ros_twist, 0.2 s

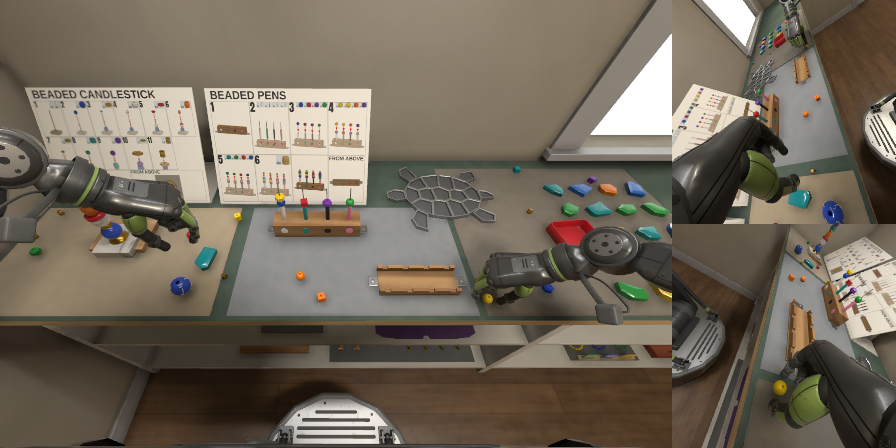R 352 -330 16, -1 1 -100, 26 97 0, 19, tips 15 23 124, 15 71 126, 6 43 74, -10 40 66, -21 39 60. L 381 278 180, 1 0 -100, -34 94 0, 17, tips 15 -24 125, 15 -69 125, 6 -43 74, -10 -40 66, -21 -40 59. Base. Head 0 50. Camera 98 0 566, 64 0 -77, 0 -100 0

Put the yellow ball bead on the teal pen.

right_twist: {linear: {x: 0.000, y: 0.000, z: 0.000}, angular: {x: 0.00, y: 0.00, z: 0.00}}
right_gripper: {position: 0.013}
right_thumb: {thumb_x: -0.001, thumb_y: 0.017, thumb_z: 0.000}
right_index: {index_x: 0.000, index_y: -0.024, index_z: 0.000}
right_middle: {middle_x: 0.000, middle_y: 0.000, middle_z: 0.000}
right_ring: {ring_x: 0.000, ring_y: 0.000, ring_z: 0.000}
right_little: {little_x: 0.000, little_y: 0.000, little_z: 0.000}
left_twist: {linear: {x: 0.000, y: 0.000, z: 0.000}, angular: {x: 0.00, y: 0.00, z: 0.00}}
left_gripper: {position: 0.018}
left_thumb: {thumb_x: 0.000, thumb_y: 0.000, thumb_z: 0.000}
left_index: {index_x: 0.000, index_y: 0.000, index_z: 0.000}
left_middle: {middle_x: 0.000, middle_y: 0.000, middle_z: 0.000}
left_ring: {ring_x: 0.000, ring_y: 0.000, ring_z: 0.000}
left_little: {little_x: 0.000, little_y: 0.000, little_z: 0.000}
cmd_vel: {linear: {x: 0.000, y: 0.000}, angular: {z: 0.00}}
head: {pan: 0.00, tilt: 0.00}
